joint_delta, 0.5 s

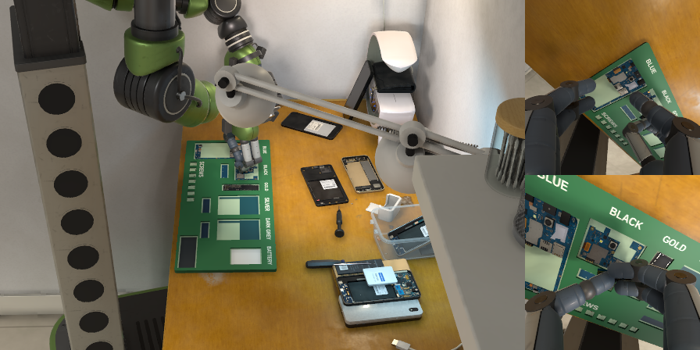R joints -39 -15 83 48 -59 91, 247 17 33, -3 6 -100, 27 -96 -7, 0, tips 0 -7 129, 12 4 129, -12 9 131. L joints -5 -29 106 37 -60 118, 277 140 102, -10 -4 -99, 59 -81 -3, 39, tips 0 29 145, 12 -27 147, -12 -28 147. Torso joints 792. Base. Camera -116 -1398 1054, 23 78 -58, 96 -28 0

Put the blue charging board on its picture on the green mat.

R372467525458703723501t500504498i500499500m500495497 L500500500500500500501t500500500i500499500m500500500 B500500500
